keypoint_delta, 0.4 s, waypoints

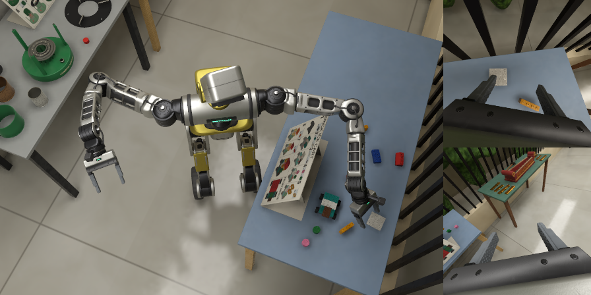R -476 1502 546, 30 57 -76, -93 0 -36, 82. L 532 1778 488, 40 82 -41, -71 0 -70, 84. Base. Camera 1914, -4 91 42, 100 4 0

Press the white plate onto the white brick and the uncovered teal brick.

R500500500 L548577509527510520486510552 B500500500
